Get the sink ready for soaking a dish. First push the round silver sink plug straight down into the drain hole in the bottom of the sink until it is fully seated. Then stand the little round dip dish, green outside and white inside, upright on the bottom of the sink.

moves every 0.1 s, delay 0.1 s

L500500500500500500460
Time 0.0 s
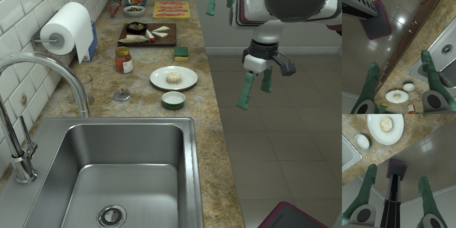C535 R540580516500600500571500570100e599539514 L553609420500600500429500430100e543527368

L492499504501499501460e500511495
L479498511503497503460e499533489
L465497517504496505500e496549490
L455497521505495506460e494554499
L451497524506495507460
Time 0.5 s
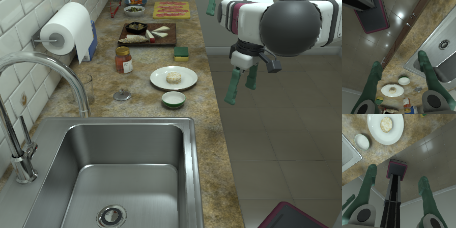C535 R540580516500600500571500570100e599539514 L541607426495600505432500427083e543539365

L451496525506494508464
L452495527505494508500
L453495528505494508500
L453494529505494509500
L453493530505494509500
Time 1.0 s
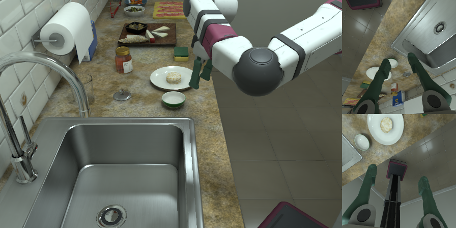C535 R540580516500600500571500570100e599539514 L515605440482597514440501420043e537564374

R501500500 L454493532505494509500
L455492533505494509500
L457491534505494509500
L458491535505494510500
L459490536505494510500
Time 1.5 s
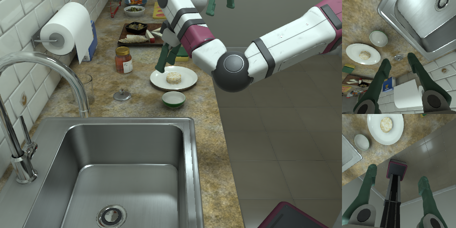C535 R540580516500600500571500570100e599539514 L490601458467592520449501414043e530574395

L460489537505494510500
L461489538504494510500
L462488539504494509500
L464488537504494509500
L467489534503495509500
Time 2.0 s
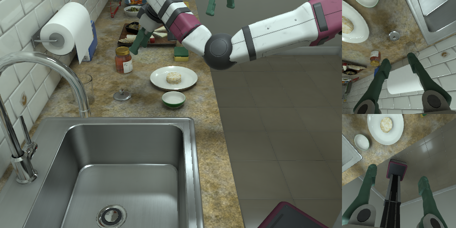C535 R540580516500600500571500570100e599539514 L469596479452585522459501409043e527574419

L474491527502496508500
L482493518502497506500
L489495510
hold
hold
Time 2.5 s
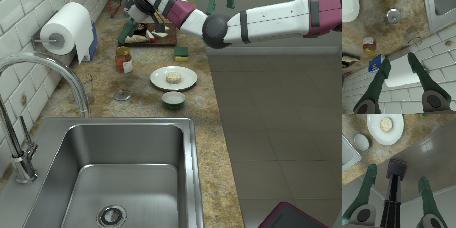C535 R540580516500600500571500570100e599539514 L459593490444580522464500407043e527567434

hold
hold
hold
L500500500
R500503500 L500504500
R500509500e500509500 L500509500e500510499
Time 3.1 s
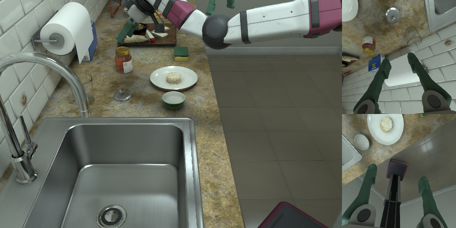C535 R540580516500600500571500570100e599539514 L459593490443579522464500407043e527567434

R500516500e500516500 L500515500e500517500
R500520500e500521500 L500520500e500522499
R500524500e500524500 L500524500e501524499
R500529500e500529501 L500529500e501526499
R500527500e500527501 L500527500e501525500
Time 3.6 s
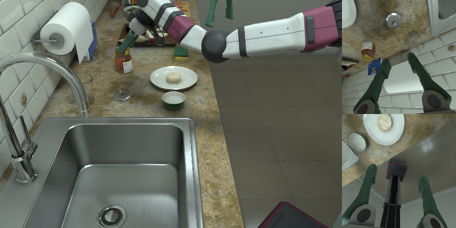C535 R540592516500600500571500570100e599548514 L459604490443579522464500407043e527576434

R501522500e500523500 L500522500e500523500
R501522500e500522500 L500521500e500522500
R500521500e500522500 L500521500e500522500
R500522500e500523500 L501522500e500523499
R500521500e500522500 L501521500e500523499
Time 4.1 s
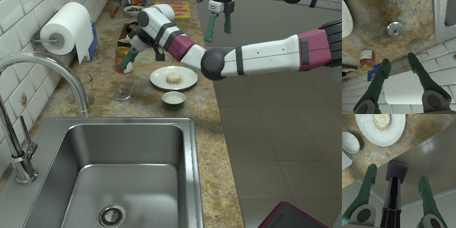C535 R540605516500600500571500570100e599562514 L459617490443579522464500407043e527589434

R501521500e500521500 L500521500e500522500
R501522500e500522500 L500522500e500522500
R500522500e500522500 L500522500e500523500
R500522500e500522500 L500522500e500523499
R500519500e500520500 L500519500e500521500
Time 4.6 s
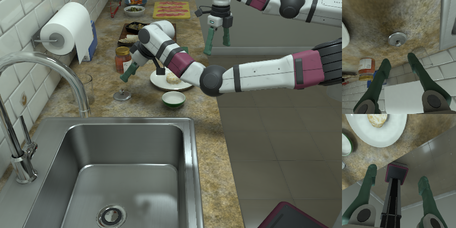C535 R540617516500600500571500570100e599574514 L459629490443579522464500407043e527602434

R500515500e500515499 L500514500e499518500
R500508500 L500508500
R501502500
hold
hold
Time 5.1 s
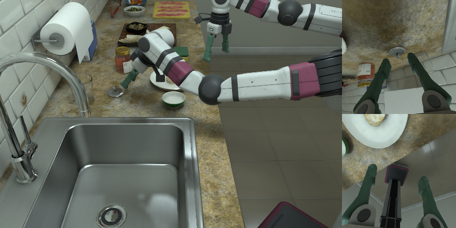C535 R540622516500600500571500570100e599581514 L458634490443579522464500407043e527609434

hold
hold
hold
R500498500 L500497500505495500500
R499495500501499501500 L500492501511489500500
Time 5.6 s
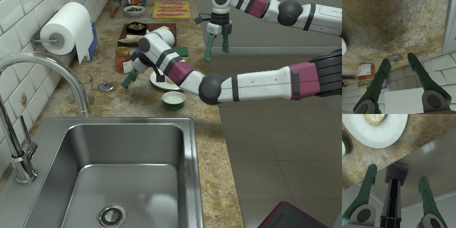C535 R540622516500600500571500570100e599581514 L459635490443579522465501406043e527609434

R499493500502498502500 L499489501515484499500
R499491501502497502500 L498487502519480498500
R498489501502497502500 L496485503523477498500
R498488501502497502500 L495483503527475497500
R498487501502497502500 L495482504530474496500
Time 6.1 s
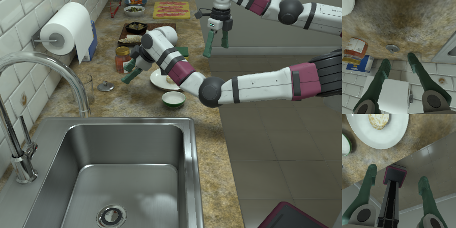C535 R539618516497600503568500573100e599580514 L457628491437573527495531405043e527610432

R498486501502497502500 L495481505531474496500
R498487501502497503500 L494481505532474495500
R498487501502496503500 L493482505534476494500
R498487502502496502500 L493483506535477493500
R497486501502497503500 L493483506535478492500
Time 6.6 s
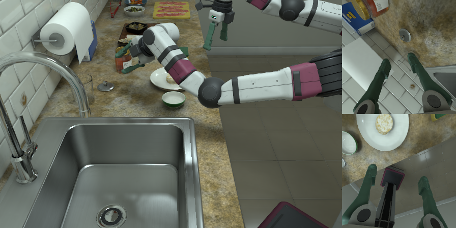C535 R538610517492599507563500578100e599577514 L454617494428559535542578454043e526609430

R497486501502497503500 L493483506535480492500
R498486501502497503500 L493484506536481492500
R498487501502497503500 L493485507537482491500
R497487501502496503500 L492485507537483490500
R497487501502496503500 L492485507537484489500
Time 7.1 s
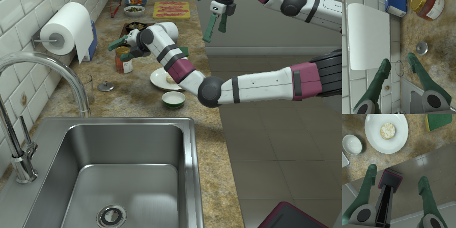C535 R537603518485598510558500582100e600573514 L450609497422545543560574530043e526608430

R498487501502497502500 L492487507537486488500
R498487501502497502500 L493489507536488489500
R498488501502497503500 L493490506533489490500
R498490501 L494492505528492491500
R499492501501498502500 L495494504523494492500
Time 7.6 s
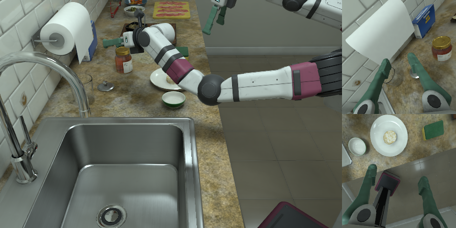C535 R535596518480597512553500585100e601568513 L445602501419531549557523579043e526607431

R499494500 L497496503517496494500
R499497500 L498498502511497496500
L499499501
L500499500501500500500
hold
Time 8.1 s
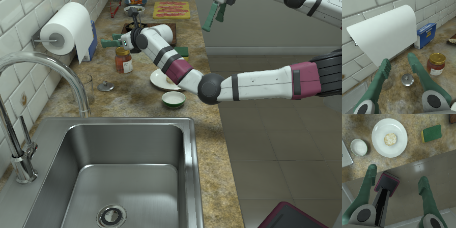C535 R535593518479597513551500586100e601566512 L444601502418527551553500585043e526607431

hold
L495504503500499501500
L489508506500497501500
L485510509500496501500
R500500501 L484510509501496501500
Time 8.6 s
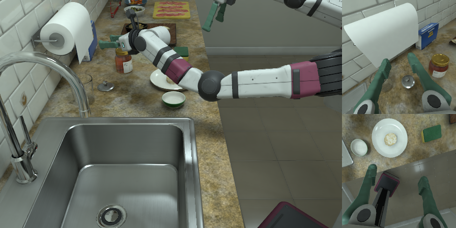C535 R535593518479597513551500586100e601566512 L440603504417526549551500586043e526606434

L486509508501497501500
L490507506500498501500
L494505504
L497502502500499500500
hold
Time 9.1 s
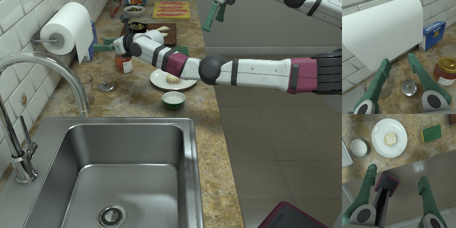C535 R535593518479597513551500586100e601565512 L434607507415524546547500588043e527598442

L500500500
hold
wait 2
R501503500e500506501 L500503500e500505500
R501510500e500513501 L500510500e500511500
R500516501e500518501 L500516500e500517500
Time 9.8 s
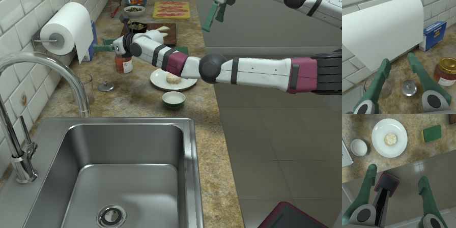C535 R535594518478597513551500586100e601566513 L434608508414524546547500588043e527598443

R499521501e499523502 L500521500e500520500
R500524500e499527503 L500524500e501520500
R500520500e499523501 L500520500e500518501
R500516500e500517500 L500516500e500517501
R501516500e500518500 L501516500e500518500
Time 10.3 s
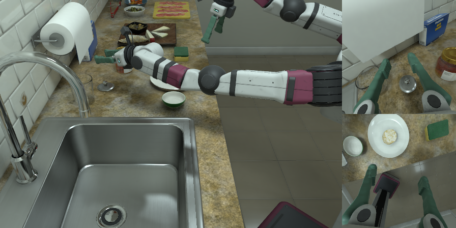C535 R534605519478597513551500586100e601578513 L434619507414524546547500588043e527607443

R501517500e500519500 L501517500e500518500
R500517500e500518500 L500517500e500517500
R500517500e500517500 L500516500e500517500
R500516500e500517500 L500516500e500517500
R500515500e500516500 L500516500e500517501
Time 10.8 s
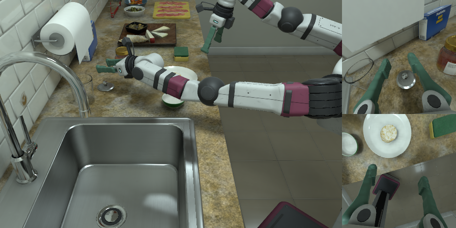C535 R535614519478597513551500586100e601588513 L434628508414524546547500588043e527617443

R500516500e500517500 L500516500e500517501
R500517500e500517500 L500516500e500518500
R500518500e500519500 L500517500e500519500
R500517500e500519500 L500518500e500519500
R501516500e500516500 L500516500e500518500
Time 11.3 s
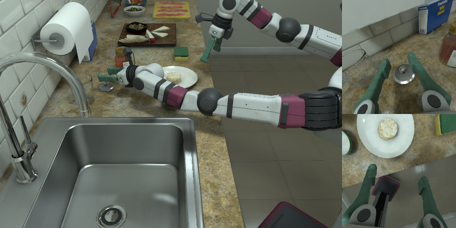C535 R535624518478597513551500586100e601597513 L434637508414524546547500588043e527626443

R501511500e501509497 L500511500e500516500
L500504500
hold
R500499499
hold
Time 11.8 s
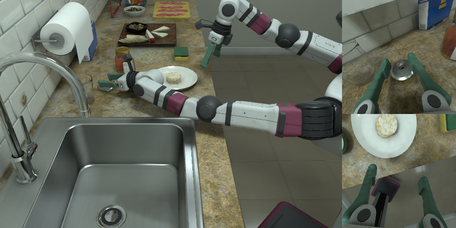C535 R535628519479597513551500586100e601601513 L434642508414524546547500588043e527632443

hold
L499504501
L498506501500499500477
L499504501
L500503501
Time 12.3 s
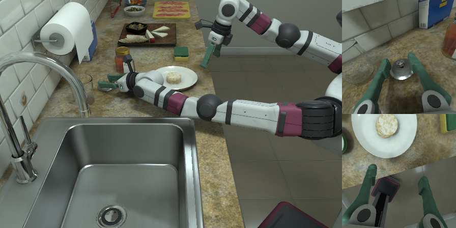C535 R535629518479597513551500586100e601601512 L433644508414524545546500589043e527631444

hold
hold
hold
L500500500500500500497
hold
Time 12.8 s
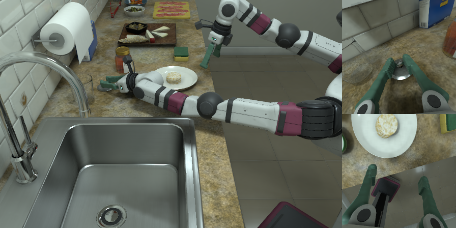C535 R535629518479597513551500586100e601601512 L433645508414524545546500589020e528630445

hold
L502500500499500498490
L503500498497500496490
L505500497496500494490
L506500496496501492510
